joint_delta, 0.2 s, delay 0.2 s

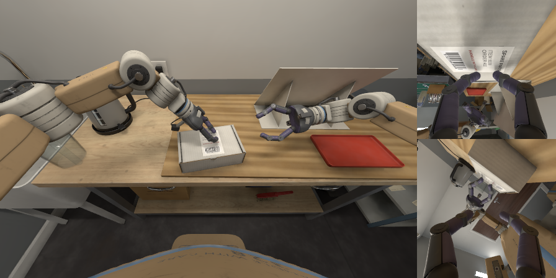R joints 75 51 -78 76 -44 62 -79, 443 -182 167, -7 98 -19, -83 -16 -53, 49, tips 0 -33 146, 0 33 147. L joints 87 14 -76 81 -67 2 -13, 459 -22 107, 11 -59 -80, 98 19 0, 22, tips 0 20 146, 0 -19 146. Torso joints 516. Base. Head 0 48. Camera 100 -2 483, 66 0 -75, 0 -100 0

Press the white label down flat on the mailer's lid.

R501499499498500501499501t500500500i500500500 L482501492499516488488501i500500500 B500500500 E501499
